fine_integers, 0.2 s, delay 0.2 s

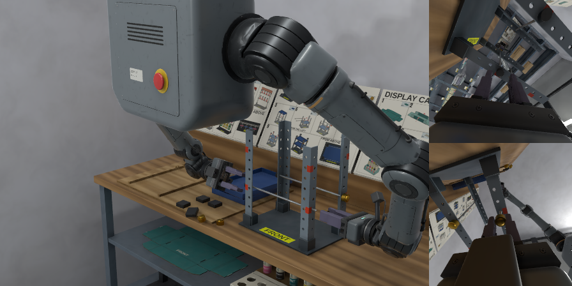R 426 -54 128, -5 100 0, -100 -5 8, 24. L 409 291 128, 5 -100 0, 42 2 91, 37. Base. Camera -687 -983 754, 59 75 -28, 79 -62 -1
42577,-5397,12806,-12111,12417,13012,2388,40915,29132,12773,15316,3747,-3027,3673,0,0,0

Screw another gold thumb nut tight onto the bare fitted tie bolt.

42527,-4435,12792,-12045,12463,12953,121,40916,28136,12771,15319,3731,-3010,3673,3,-2,0
